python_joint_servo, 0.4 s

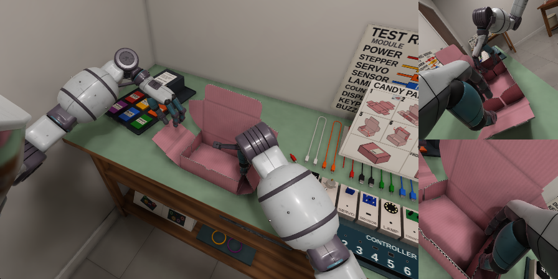R joints 59 29 -49 113 25 -85 42, 681 -31 887, -2 -1 -100, 98 22 -2, 46, tips 21 26 152, 30 94 155, 6 92 153. L joints 56 41 -21 83 100 -90 -70, 701 281 933, -1 -30 -95, -2 95 -30, 30, tips 21 -33 153, 30 -83 154, 6 -84 155. Torso joints 491. Base. Camera 151 -163 1558, 62 31 -72, 46 -89 1
right.servo_j([1.033, 0.507, -0.857, 1.964, 0.435, -1.492, 0.741])
right.gripper.move(0.046)
right.move_thumb(0.021, 0.026, 0.152)
right.move_index(0.030, 0.094, 0.155)
right.move_middle(0.006, 0.092, 0.153)
left.servo_j([0.986, 0.713, -0.361, 1.452, 1.740, -1.571, -1.216])
left.gripper.move(0.030)
left.move_thumb(0.021, -0.033, 0.153)
left.move_index(0.030, -0.083, 0.154)
left.move_middle(0.006, -0.084, 0.155)
torso.move(0.491)
base.move(0.000, 0.000, 0.000)

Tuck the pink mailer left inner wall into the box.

right.servo_j([1.024, 0.509, -0.861, 1.955, 0.430, -1.477, 0.739])
right.gripper.move(0.051)
right.move_thumb(0.021, 0.022, 0.153)
right.move_middle(0.006, 0.094, 0.154)
left.servo_j([0.892, 0.783, -0.229, 1.341, 1.900, -1.584, -1.338])
left.move_thumb(0.022, -0.032, 0.153)
torso.move(0.490)
